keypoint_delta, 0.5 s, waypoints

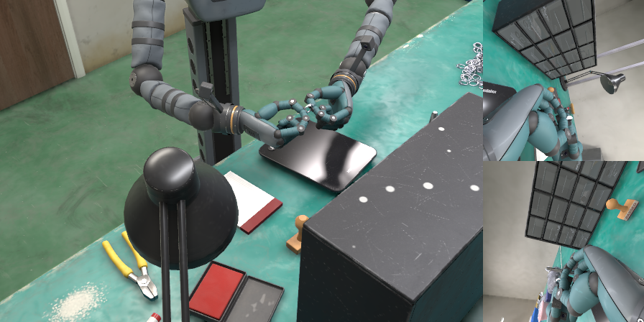R 110 640 870, 92 -27 29, 36 27 -89, 0, tips 17 40 106, 20 52 108, 6 45 63, -10 43 56, -22 42 50. L 114 642 873, -85 -22 -48, -42 -26 87, 0, tips 17 -39 106, 19 -52 108, 6 -45 64, -10 -42 56, -22 -42 51. Camera 1581, -2 66 75, 100 3 0

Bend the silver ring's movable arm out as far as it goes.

R501499500501500501501500501t502515490i503484487m500500500r500500500l501500500 L499501500497499504501501496t500506500i499490500m500500505r500500503l501502504
